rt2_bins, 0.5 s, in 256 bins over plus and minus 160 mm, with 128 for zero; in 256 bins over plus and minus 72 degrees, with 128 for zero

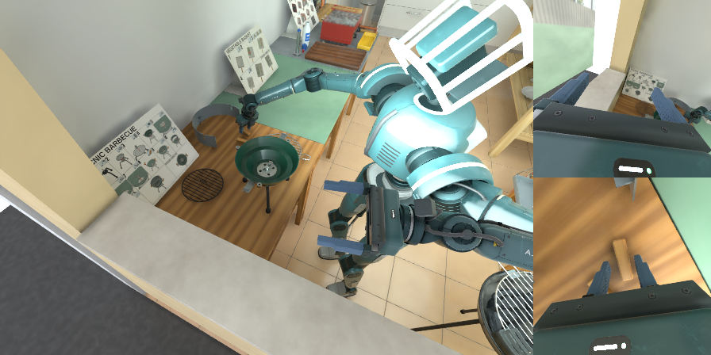R 562 -497 33, 17 -23 -96, -80 -60 0, 42. L 394 320 530, 95 -30 -7, -30 -95 1, 110. Base. Camera 525 557 941, -5 -62 -78, -100 7 0

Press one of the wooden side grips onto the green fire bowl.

0 130 126 118 128 128 128 158 128 128 128 128 128 128 0 128 128 128
